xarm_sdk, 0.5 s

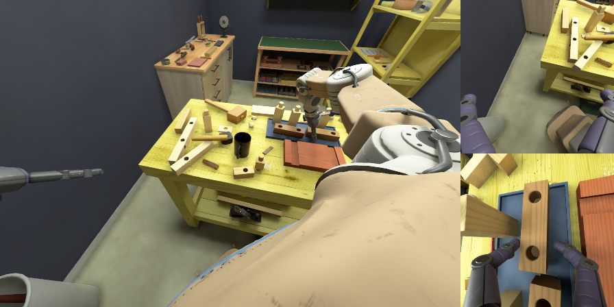R 263 -777 941, -22 -45 -86, -54 79 -28, 55, tips 0 -36 146, 0 35 147. L 506 131 1141, 53 -37 -77, -57 -82 0, 126, tips 0 102 126, 0 -102 129. Base. Head -40 48. Camera 78 -53 1453, 51 -43 -74, -64 -77 0
right.set_servo_cartesian([263.2, -777.3, 940.5, -162.2, -24.9, -153.4])
right.set_gripper_position(370)
right.move_thumb(0.0, -36.3, 146.2)
right.move_index(0.0, 35.1, 146.8)
left.set_servo_cartesian([506.4, 131.2, 1140.6, -179.8, -39.9, -35.0])
left.set_gripper_position(850)
left.move_thumb(0.0, 101.6, 126.5)
left.move_index(0.0, -102.1, 128.7)
base.move(0.0, 0.0, 0.0)
head.move(-39.9, 47.9)

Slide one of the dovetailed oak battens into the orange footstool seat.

right.set_servo_cartesian([263.5, -775.6, 941.5, -162.2, -24.8, -153.4])
right.set_gripper_position(354)
right.move_thumb(0.0, -33.4, 146.2)
right.move_index(0.0, 32.5, 146.8)
left.set_servo_cartesian([506.9, 131.3, 1141.0, -179.9, -39.9, -35.0])
left.move_thumb(0.0, 101.8, 126.3)
base.move(0.2, 0.0, 0.0)
